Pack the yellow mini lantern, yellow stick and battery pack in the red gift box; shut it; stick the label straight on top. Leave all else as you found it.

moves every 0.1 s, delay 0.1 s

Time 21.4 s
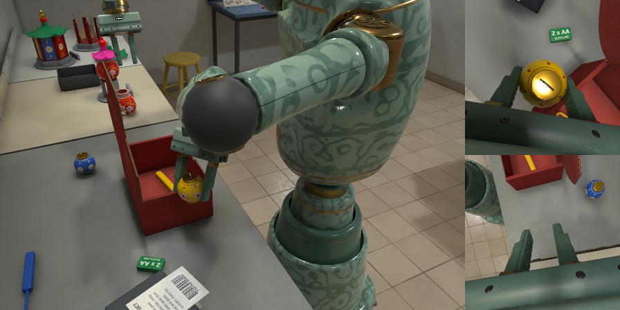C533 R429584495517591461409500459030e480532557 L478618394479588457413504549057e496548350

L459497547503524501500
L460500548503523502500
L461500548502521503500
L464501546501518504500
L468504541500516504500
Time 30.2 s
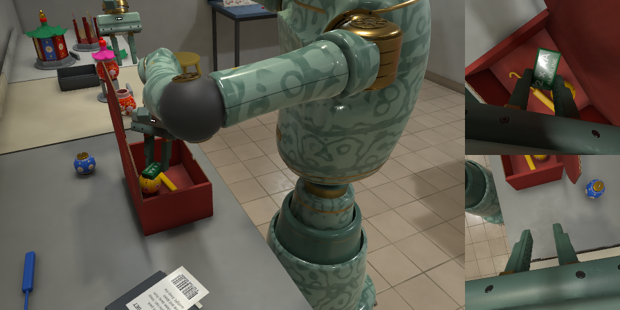C533 R429584495517591461409500459030e480533557 L457619418490596475408500538029e487553364

hold
L501500500500500500500
hold
L501501500
L501508500
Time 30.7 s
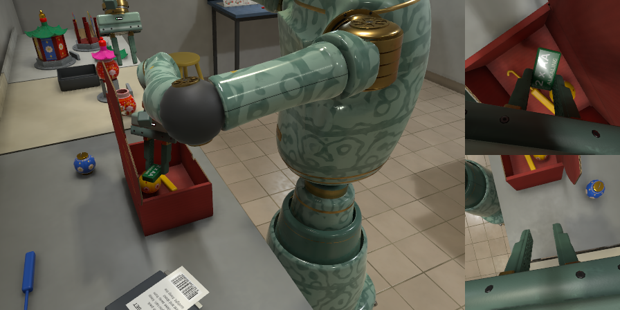C533 R429584495517591461409500459030e480533557 L457620418490597476407500537029e487555365

L500517500
L500532501500499500500
L500544501
L501545501
L501539500
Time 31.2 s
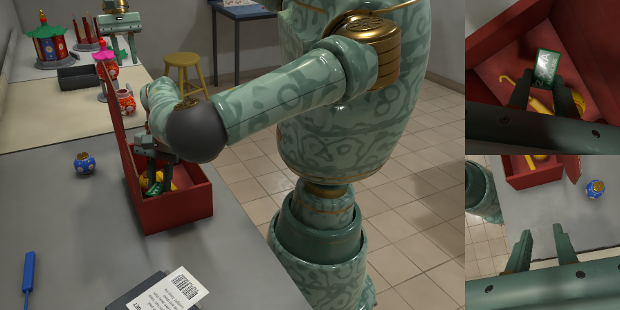C533 R429584495517591461409500459030e480533557 L456636418491597475407501536029e488564367

L501529500
L501518500500500500515
L500508500
hold
hold
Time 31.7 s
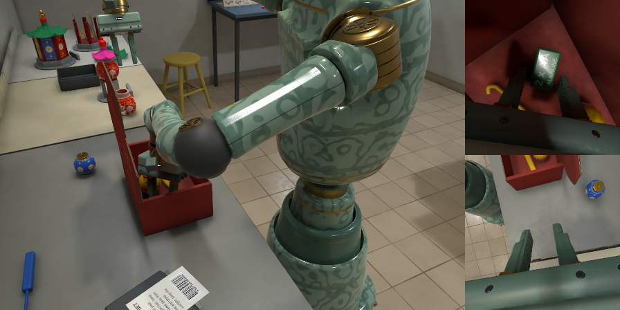C533 R429583495517591461409500459030e480533557 L456647418491596475407501536044e489573369

L500498500
L500492500
L501482499
L501466499
L502452499501499500500
L509446495506497503500
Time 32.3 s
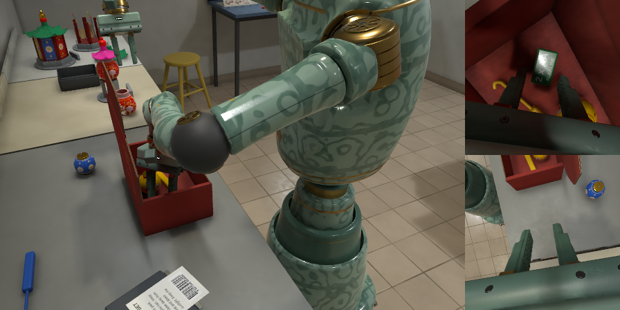C533 R429584495517591461409500459030e480533557 L457642418491596475407500536044e489568367

L518448489513494505486
L527456481520490505500
L530463474524486503500
L523464467525484496500
L514462464525484490500
